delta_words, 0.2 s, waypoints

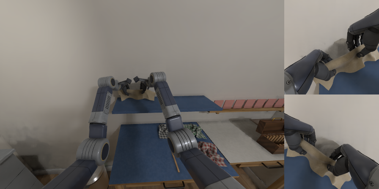R 0 283 639, -22 92 33, -16 -37 92, 12, tips 15 33 124, 21 59 125, 4 60 125, -12 56 122, -28 56 109. L -104 298 636, 28 89 35, -2 37 -93, 10, tips 15 -34 124, 21 -60 125, 4 -59 125, -13 -55 122, -28 -57 110. Base. Head -3 26. Camera 1476, 0 44 90, 100 0 0

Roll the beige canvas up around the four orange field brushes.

R right 1 away 1 tipaway 0 close 3t500502499i500500500m500500500r500499499l500500500 L right 2 away 1 tipaway 0 close 1t500500500i500501499m500500500r500499500l500499500 B500500500 E500501
